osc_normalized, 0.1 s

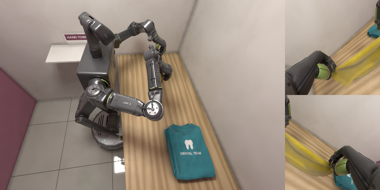R 434 -21 369, 3 5 -100, 99 10 3, 0, tips 16 44 122, 22 59 126, 5 56 125, -13 50 122, -27 51 110. L 430 206 367, 3 -5 -100, -100 5 -4, 0, tips 14 -47 121, 22 -58 126, 2 -55 125, -12 -50 121, -28 -52 109. Base. Camera 233 -625 1020, 7 56 -82, 100 -2 7

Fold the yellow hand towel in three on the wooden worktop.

[0.000, 0.000, 0.000, 0.000, 0.000, 0.000, 1.00, 0.000, 0.000, 0.000, 0.000, 0.000, 0.000, 0.000, 0.000, 0.000, 0.000, 0.000, 0.000, 0.000, 0.000, 0.000, 0.000, 0.000, 0.000, 0.000, 0.000, 0.000, 1.00, 0.000, 0.000, 0.000, 0.000, 0.000, 0.000, 0.000, 0.000, 0.000, 0.000, 0.000, 0.000, 0.000, 0.000, 0.000, 0.000, 0.000, 0.000]
